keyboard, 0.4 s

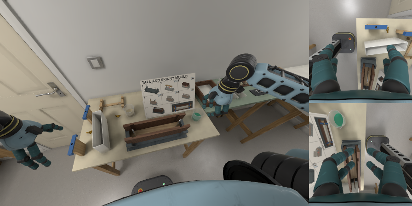R 266 395 289, 0 100 1, 23 1 -97, 28, tips 19 -22 131, 19 22 131, -19 22 131, -19 -22 131. L -396 396 126, 0 100 1, -23 -1 97, 112, tips 19 66 131, 19 -66 131, -19 -66 131, -19 66 131. Base. Head -13 50. Camera 1574, 0 77 64, 100 0 0

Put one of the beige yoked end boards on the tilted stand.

R> a1 L> a1 B -43 32 -0.1
